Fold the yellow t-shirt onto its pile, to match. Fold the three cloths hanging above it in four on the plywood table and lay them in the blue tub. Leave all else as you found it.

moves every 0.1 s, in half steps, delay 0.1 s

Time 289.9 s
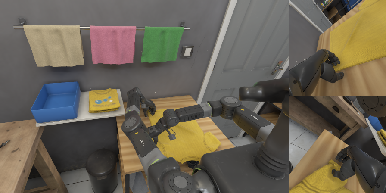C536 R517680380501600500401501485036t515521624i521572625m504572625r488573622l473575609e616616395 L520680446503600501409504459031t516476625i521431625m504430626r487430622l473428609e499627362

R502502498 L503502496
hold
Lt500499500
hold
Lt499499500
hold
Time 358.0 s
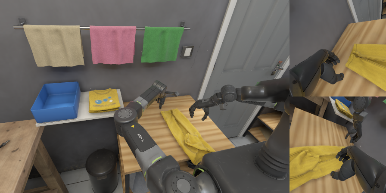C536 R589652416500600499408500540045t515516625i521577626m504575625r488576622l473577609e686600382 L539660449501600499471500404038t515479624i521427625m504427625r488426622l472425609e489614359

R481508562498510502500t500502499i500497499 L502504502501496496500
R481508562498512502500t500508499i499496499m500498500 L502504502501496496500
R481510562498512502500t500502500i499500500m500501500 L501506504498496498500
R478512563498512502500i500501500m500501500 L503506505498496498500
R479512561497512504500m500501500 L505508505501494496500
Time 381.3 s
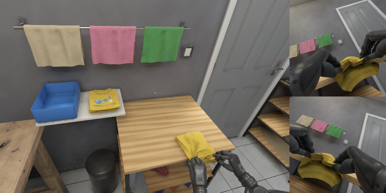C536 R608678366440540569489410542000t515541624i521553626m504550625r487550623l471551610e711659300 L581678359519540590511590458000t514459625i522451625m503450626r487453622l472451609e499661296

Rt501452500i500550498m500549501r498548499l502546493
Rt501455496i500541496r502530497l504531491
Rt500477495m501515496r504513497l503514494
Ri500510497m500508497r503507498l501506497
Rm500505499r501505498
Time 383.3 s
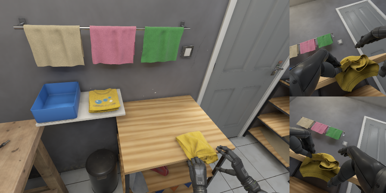C536 R610678362440537571490409539096t515488623i521606624m504607626r488607622l471604602e712658298 L581678359519540590511590458000t514459625i522451625m503450626r487453622l472451609e499661296

R509504485504500501500
R509504485504500501500
R508506487504500501500
R508508487504500501500
R508510489504500503500
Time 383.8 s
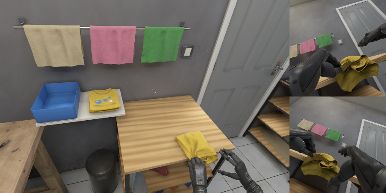C536 R613680358439533572490407535096t515488623i521606624m504607626r488607622l471604602e714657296 L581678359519540590511590458000t514459625i522451625m503450626r487453622l472451609e499661296

R507510493504500503500
R504512501504500501500
R501514506504500501500
R498514510504500501500
R498512512504500501500
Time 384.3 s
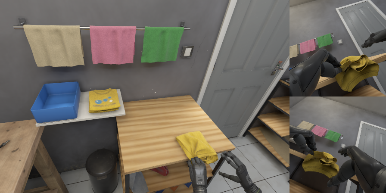C536 R614683357439530573492406532096t515488623i521606624m504607626r488607622l471604602e713658296 L581678359519540590511590458000t514459625i522451625m503450626r487453622l472451609e499661296

R498510514
R498508514502500500500
R495506515
R493504515
R491504515
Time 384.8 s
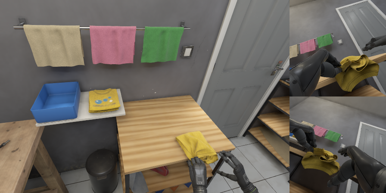C536 R614686361439528574492405530096t515488623i521606624m504607626r488607622l471604602e711661298 L581678359518540590511590458000t514459625i522451625m503450626r487453622l472451609e499661296

R491504515
R491502515
R489502514
R489502514
R489500514
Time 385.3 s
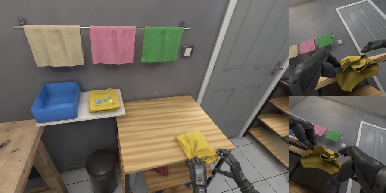C536 R611687365439528574492405530096t515488623i521606624m504607626r488607622l471604602e708663299 L581678359518540590511590458000t514459625i522451625m503450626r487453622l472451609e499662296

R489500514
R489500514
R489500514
R489498514
R491498515
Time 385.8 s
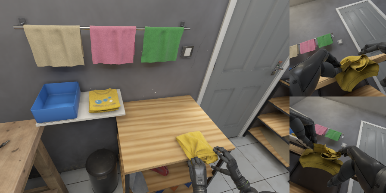C536 R609687368439528574492405530096t515488623i521606624m504607626r488607622l471604602e706664301 L581678359518540590511590458000t514459625i522451625m503450626r487453622l472451609e499661296

R491498515
R491498515
R491498515
R491498515
R491498515
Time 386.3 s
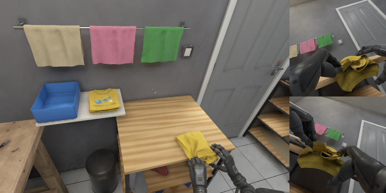C536 R607687373439528574492405530096t515488623i521606624m504607626r488607622l471604602e704665303 L581678359519540590511590458000t514459625i522451625m503450626r487453622l472451609e499661296

R491496517
R491496515
R492496511
hold
hold
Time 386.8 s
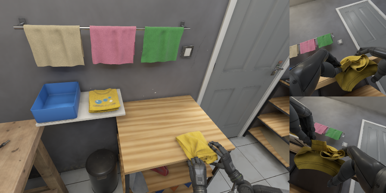C536 R605686377439528574492405530096t515488623i521606624m504607626r488607622l471604602e702667305 L581678359519540590511590458000t514459625i522451625m503450626r487453622l472451609e499661296

hold
hold
hold
R500500500
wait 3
R498498498t500509502i500497501m500496500r500497500l501498501
R495496495t500510502i500495502m500495500r500495500l501497502
R493494495t500509501
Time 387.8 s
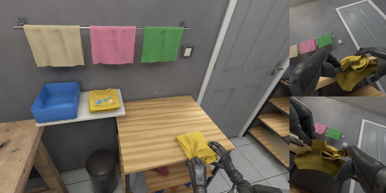C536 R605687376439528574492405530096t515492624i521605625m504605626r488605622l472603603e702666305 L581678359519540590511590458000t514459625i522451625m503450626r487453622l472451609e499661296

R491494494t500505500i500495501m500496500r500496500
R495494493t500504500i500498500m500496500r500496500l500497502
R497494493t500505500i500500499m500496500r500495500l500496502
R501494496t500505500m500496500r500495500
R501494496t500505500i500504498m500496500r500495500l500498501
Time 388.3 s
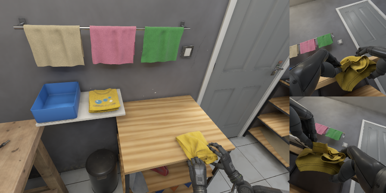C536 R604685375439528574492405530079t515502624i521595627m504598626r488597622l472598606e702667304 L581678359519540590511590458000t514459625i522451625m503450626r487453622l472451609e499661296

R501492496t500505500i500504498m500496500r500495500l500498501
R499492496t500505500i500509498m500495500r500495500l500498501
R499492496t500504500m500495500r500495500l500497501
R501494494t500504500m500495500r500495500l500496502
R501494494t500504500m500495500r500495500
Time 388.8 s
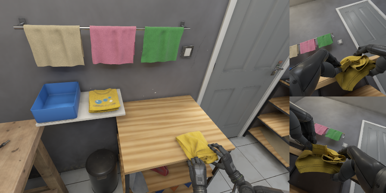C536 R604684374439528574492405530072t515509624i521602626m504590626r488589622l472594607e703666304 L581678359519540590511590458000t514459625i522451625m503450626r487453622l472451609e499661296

R501494492m500495500r500495500l500495502
R501494492t500503500m500495500r500495500l500492501
R501494492t500503500m500495500r500495500
R501494494t500503500m500495500r500495500l500496500
R499494494t500503500m500495500r500495500l500495500
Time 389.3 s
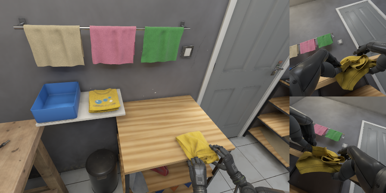C536 R605683372439528574492405530064t515514624i521602625m504583626r488581622l472585609e704665303 L581678359519540590511590458000t514459625i522451625m503450626r487453622l472451609e499661296

R499494494t500503500m500495500r500495500l500494500
R499494496t500503500m500495500r500495500
R501494496t500503500m500494500r500495500l500495500
R501494496t500503500m500494500r500495500l500495500
R501494496t500503500m500494500r500495500l500495500
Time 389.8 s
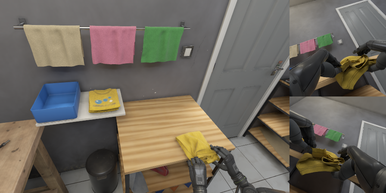C536 R605682371439528574492405530056t515517624i521602625m504575626r488574622l472577609e705665302 L581678359519540590511590458000t514459625i522451625m503450626r487453622l472451609e499661296

R498494498t500503500m500494500r499495500l500495500
R498494498t500503500m500494500r499495500l500495500
Rt500503500m500494500r500495500l500495500
R500496498t500503500m500494500r500495500l500495500
Rt500504500m500494500r500495500l500495500
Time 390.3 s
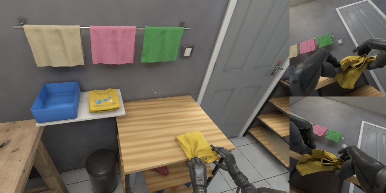C536 R605681370439528574492405530048t515521624i521602625m504566626r487566622l472569609e705665302 L581678359519540590511590458000t514459625i522451625m503450626r487453622l472451609e499661296

R498496498t500504500m500494500r500495500l500495500
R498498498t500504500m500494500r500495500l500495500
R498498498t500504500m500494500r500495500l500495500
R500498498t500504500m500494500r500494500l500495500
Rt500505500m500494500r500494500l500495500
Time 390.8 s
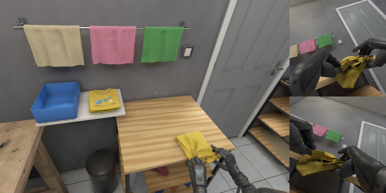C536 R605680370439528574492405530037t515527625i521602625m504556626r487557622l472561609e706664302 L581678359519540590511590458000t514459625i522451625m503450626r487453622l472451609e499661296

R500498498t500505500m500494500r500494500l500495500
R498500498t500504500m500493499r500494500l500495500
R498500498t500505500m500494499r500494500l500495500
R498500498t500505500l500495500
Rt500506499l500495500
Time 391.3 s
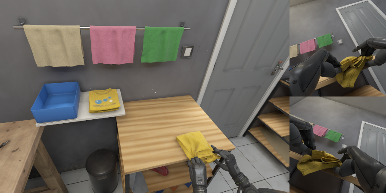C536 R605680369439528574492405530028t516533625i521602625m504549626r487548622l472553609e706664302 L581678359519540590511590458000t514459625i522451625m503450626r487453622l472451609e499661296

Rt499507500
R500500498t499507499
Rt499507499
Rt500506498i500501500r500504500l500502500
Rt501517494i500494501m501492496r500522500l500520500
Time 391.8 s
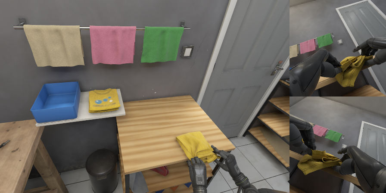C536 R606680369439528574492405530026t515536626i521602625m504551627r487548622l472549609e706664301 L581678359519540590511590458000t514459625i522451625m503450626r487453622l472451609e499661296

R498498500t502527489i500488503m501489495l500522500
Rt503532485i500485503m501487493
Rt502526487
Rt499516491m501488493
Ri500497500
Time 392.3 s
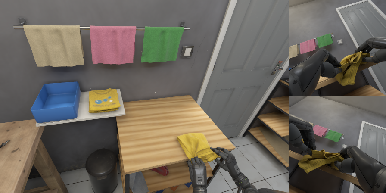C536 R606680369439528574492405530000t524554619i521587628m507550627r487570622l472572609e706664301 L581678359519540590511590458000t514459625i522451625m503450626r487453622l472451609e499661296

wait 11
R498496500t494508495m498491494r500501500l500501500
R498494502t493489502i500496499m497505498r500505500l500504500
R500492502t492469506i500497499m497523500r500509500l500508500
R500492500t493462506i500497498m498533502r500509499l501508500
R500494500t494463504i500496498m499527500l500506500
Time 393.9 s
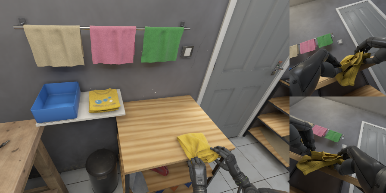C536 R606679370439528574492405530020t518537623i521583627m504562626r487576622l472578609e706664302 L581678359519540590511590458000t514459625i522451625m503450626r487453622l472451609e499661296

R498494500t498483500m500511498l500503500
R498492502t499495500m500502499
R498492502i500499499
R498494500
R498494500m500499500
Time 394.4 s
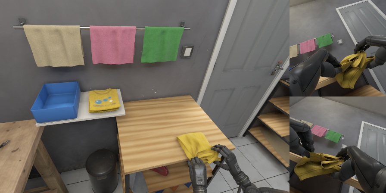C536 R605678370439528574492405530051t515514625i521579625m504580625r487580621l472582609e706664302 L581678359519540590511590458000t514459625i522451625m503450626r487453622l472451609e499661296

R500492500
R500492502
R500492502
hold
R498492500
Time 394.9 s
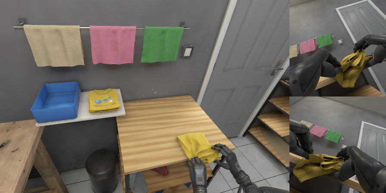C536 R606677370439528574492405530050t515514625i521579625m504579625r487580621l472582609e707663302 L581678359519540590511590458000t514459625i522451625m503450626r487453622l472451609e499661296

R498492500
R500492500
R500494502i500500501
R498494502
R498492502i499500501
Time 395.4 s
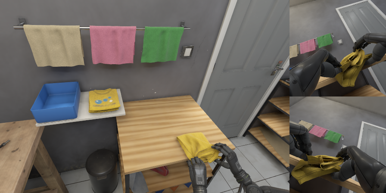C536 R605675370439528574492405530050t515514625i521579626m504579625r487580621l472582609e707663302 L581678359519540590511590458000t514459625i522451625m503450626r487453622l472451609e499661296

hold
Ri500500499
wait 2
Rt500504500i500496500m500496500r500496500l500497500
Rt500505500m500495500r500495500l500496500
R500498498t500505500i500495500m500495500l500496500
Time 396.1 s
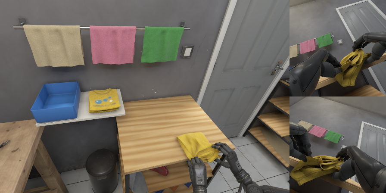C536 R605674370439528574492405530046t515515625i521577625m504577625r487578621l472580609e707663302 L581678359519540590511590458000t514459625i522451625m503450626r487453622l472451609e499661296

Rt500505500i500495500m500495500r500495500l500496500
Rt500505500m500495500r500496500l500496500
Rt500505500i500496500m500495500r500496500l500496500
Rt500505500i500496500m500495500r500496500l500495500
Rt500505500i500496500m500495500r500496500l500495500
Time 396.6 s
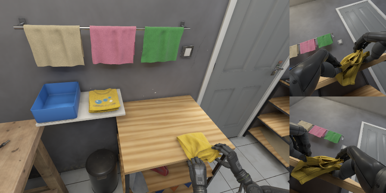C536 R606674370439528574492405530033t515522625i521571625m504570625r487572621l472574609e707663302 L581678359519540590511590458000t514459625i522451625m503450626r487453622l472451609e499661296

Rt500506500i500496500m500495500r500496500l500495500
Rt500506499i500496500m500495500r500496500l500495500
Rt500506499i500496500m500495500r500496500l500495500
Rt500505500i500496500m500495500r500496500l500494500
Ri500495500m500495500r500496500l500494500
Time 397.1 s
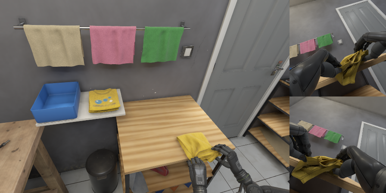C536 R606674370439528574492405530018t515530624i521565625m504562625r487566621l472567609e707663302 L581678359519540590511590458000t514459625i522451625m503450626r487453622l472451609e499661296

Rt500504500i500495500m500495500r500496500l500494500
Rt500505500i500495500m500495500r500496500l500494500
Rt500506500i500495500m500494500r500496500l500494500
Rt500506500i500494500m500494500r500496500l501494500
Rt500507500i500494500m500494500r500496500l501494500
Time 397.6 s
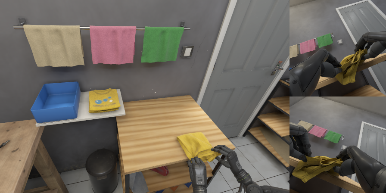C536 R606674370439528574492405530006t515535625i521558626m504554626r487559621l472556610e707663302 L581678359519540590511590458000t514459625i522451625m503450626r487453622l472451609e499661296

Rt500508499i500492499m500494499r500496500l500494500
Rt500505499i500491499r500495500
Rt500505498r500495500
Rt501517495i499491497m501495498r500493500
Rt502530490i498487495m502492496
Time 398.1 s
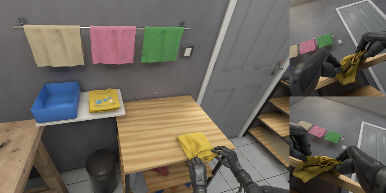C536 R606674370439528574492405530003t515533626i522553626m503550626r487553621l472550610e707663302 L581678359519540590511590458000t514459625i522451625m503450626r487453622l472451609e499661296

Rt504540483i498483492m502490494
Rt504540482i498483492m501489494
Ri499483492
R498498500i501483492
Ri501482492
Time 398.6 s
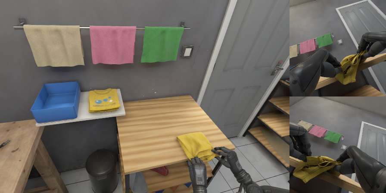C536 R606674370439528574492405530001t514534626i521552626m502549626r487547621l472549610e707663302 L581678359519540590511590458000t514459625i522451625m503450626r487453622l472451609e499661296

Rt504540483
hold
R498498498
hold
Ri500478491
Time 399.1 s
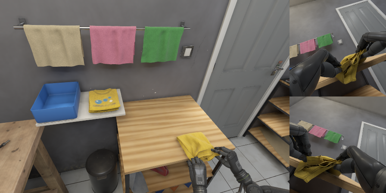C536 R605674370439528574492405530000t513538626i519555627m501550626r487547621l472549610e707663302 L581678359519540590511590458000t514459625i522451625m503450626r487453622l472451609e499661296

R500498500
hold
hold
R498498498
R498496498
hold
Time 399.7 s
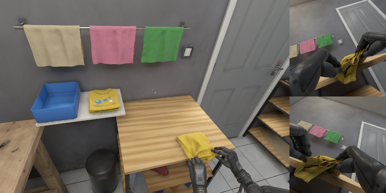C536 R606674370439528574492405530000t514538626i522555627m501550626r487547621l472549610e707662302 L581678359519540590511590458000t514459625i522451625m503450626r487453622l472451609e499661296

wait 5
R500498498
hold
hold
R498498500
hold
hold
hold
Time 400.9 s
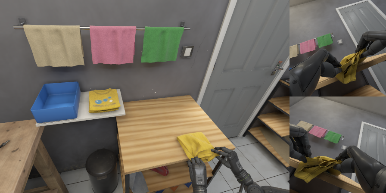C536 R606674370439528574492405530000t514538626i522555627m501550626r487547621l472549610e708662302 L581678359519540590511590458000t514459625i522451625m503450626r487453622l472451609e499661296

Lt503480492i499507497m501501498r499492502l497493502
Lt501513502i500478504m500474503r498474505l494475503
Lt501545501i502451502m500450501r497449502l498453496
Lt502550500i501448498m501449498r500455499l502456492
Lt500541496i498466496m501468496r502472496l503475493
Lt500518496i498485496r503488497l503489495
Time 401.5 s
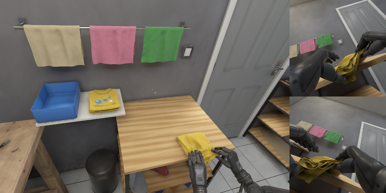C536 R606674370439528574492405530000t514538626i522555627m501550626r487547621l472549610e708662302 L581678359519540590511590458084t515501626i523403627m504400627r485403625l469403606e499661296

Lr502492498l502495497
hold
Lr500497499
hold
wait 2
L499498496
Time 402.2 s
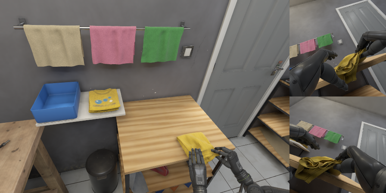C536 R606674370439528574492405530000t514538626i522555627m501550626r487547621l472549610e708662302 L581678359519540590511590458096t515512623i521394624m504394626r488393622l472397603e499661296

L499498492502500500500
L500498488
L501496484504500501500
L501496482
L500498480504500501500
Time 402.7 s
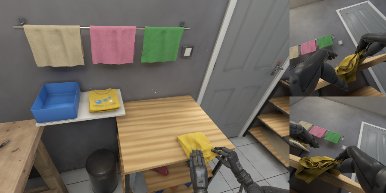C536 R606674370439528574492405530000t514538626i522555627m501550626r487547621l472549610e708662302 L582678356518538591510591459096t515512623i521394624m504394626r488393622l472397603e499662295

L500500480504500501500
L500500480504500501500
L501500482504500501500
L502502480504500501500
L502502480e502502498
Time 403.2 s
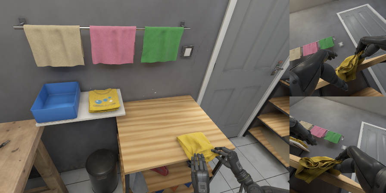C536 R606674370439528574492405530000t514538626i522555627m501550626r487547621l472549610e708662302 L582678350518535592510592463096t515512623i521394624m504394626r488393622l472397603e499664292

L500502480504500501500
L499502482
L497506481504500501500
L496506487506500501500
L495510493508500501500
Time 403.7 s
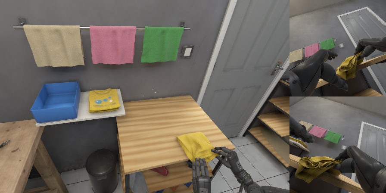C536 R606674370439528574492405530000t514538626i522555627m501550626r487547621l472549610e708662302 L582679346518532593509594466096t515512623i521394624m504394626r488393622l472397603e500665291

L494512501508500501500
L493514507
L494514511504500501500
L496512513
L497508516500500500500
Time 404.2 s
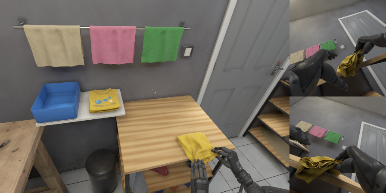C536 R606674370439528574492405530000t514538626i522555627m501550626r487547621l472549610e708662302 L581683347517528595508595471096t515512623i521394624m504394626r488393622l472397603e500666291

L497504518
L498504520
L498504520
L499502518
L499502518
